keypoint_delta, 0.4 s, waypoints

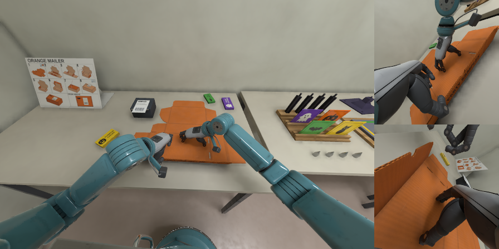R 30 523 367, 3 98 19, -96 -3 28, 96, tips 14 -11 122, 21 100 126, 4 105 125. L -85 441 259, 3 100 8, -33 9 -94, 31, tips 16 -15 107, 16 -78 107, 6 -44 74. Base. Head 5 47. Camera 538, 0 73 68, 100 0 0

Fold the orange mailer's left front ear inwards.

R501521497493497499517504490t506503501i504488503m500500500 L466489520486502498522497509t499509513i499490515m500500500 B500500500
